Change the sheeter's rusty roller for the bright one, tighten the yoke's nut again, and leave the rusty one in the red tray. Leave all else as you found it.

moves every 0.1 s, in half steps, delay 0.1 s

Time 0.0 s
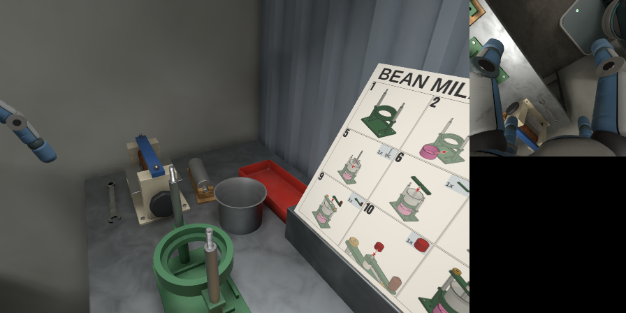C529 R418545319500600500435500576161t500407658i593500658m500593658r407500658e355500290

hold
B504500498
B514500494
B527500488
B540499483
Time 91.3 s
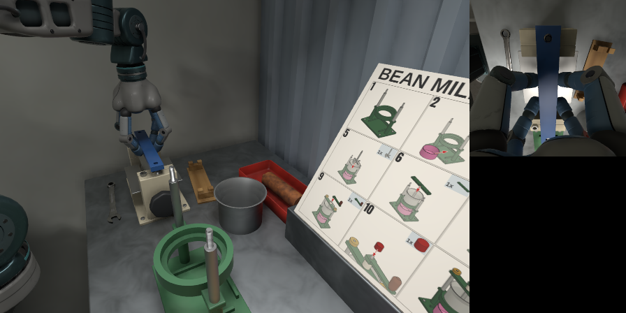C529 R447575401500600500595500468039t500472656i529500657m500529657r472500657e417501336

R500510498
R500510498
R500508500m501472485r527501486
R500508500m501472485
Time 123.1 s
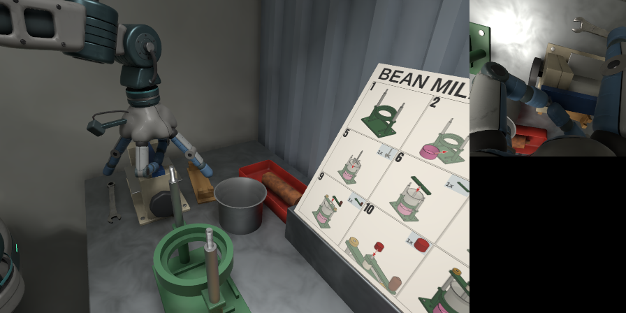C529 R459581377500600500518500598006t500487626i611500649m500512626r389500649e416500322

R500504500500588500500t500498500m500503500e502502498
R500504500500544500500t500496500m500504500
Rr499500499
hold
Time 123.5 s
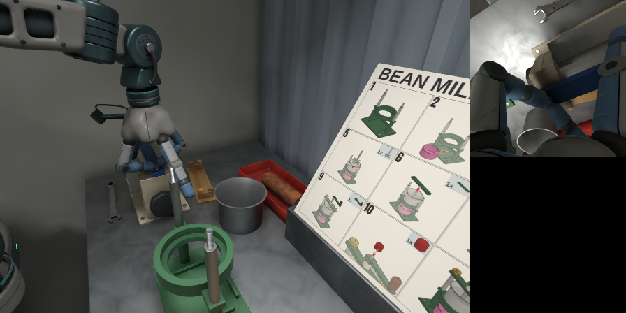C529 R459581377500600500571500570011t500485626i613500647m500515626r387500647e416500322

Ri503500498r497500498
R500498500500492500500t500499501i506500495m500501501r494500495
R500498500500454500500i506500495m500501501r494500495
R500500500500412500500t500499501i506500495r494500495
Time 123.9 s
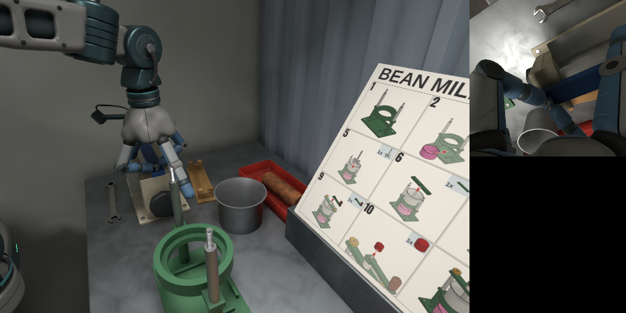C529 R459581377500600500570500572015t500483626i615500646m500517626r384500645e416500322

R500500500500390500500i506500495m500501501r495500495
R500500500500386500500r496500496
R500500500500386500500i503500497r497500497
R500500498500388500500
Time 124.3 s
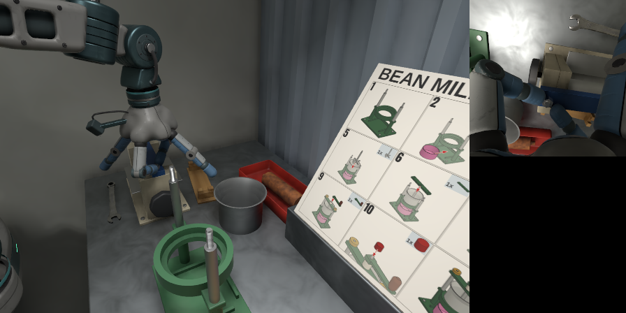C529 R459581377500600500504500600017t500482627i622500640m500518627r378500640e416500321

R500500500500388500500i501500499
R500500502500386500500
R500500500500386500500
R500500500500388498500t500505500m500495500
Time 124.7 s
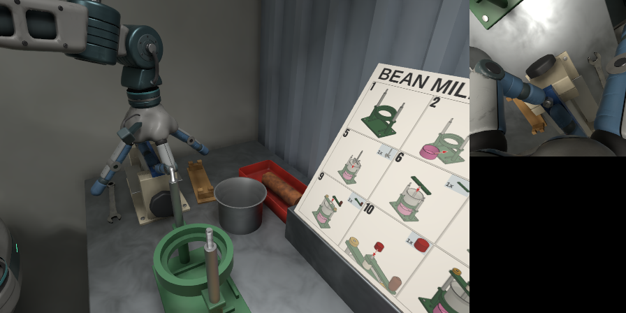C529 R459581377500600500429499570017t500482627i624500639m500518627r376500638e416500321

R500500500500388498500
R500500500500402500500t500505500m500495500
R500500500500480500500t500500499m500500499
R500500500500564500500t500501498i499500501m500498497r502500502
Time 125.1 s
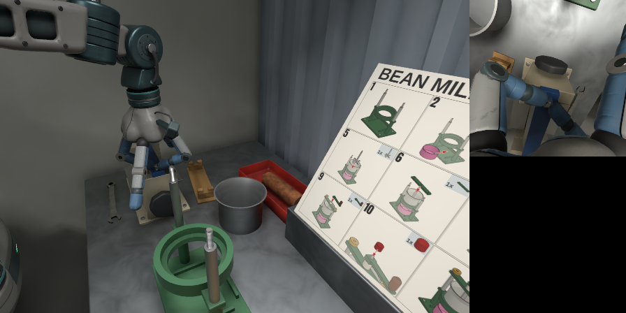C529 R459581377500600500400500498009t500486628i624500639m500515628r376500638e416500321

R500500500500606500500t500502497i496500504m500495495r506500505
R500500500498614500500t500504497i493500506m500494495r507500506e502502498
R500500500498614500500i493500506r507500505
R500500498500614500500i493500506m500496497r507500505
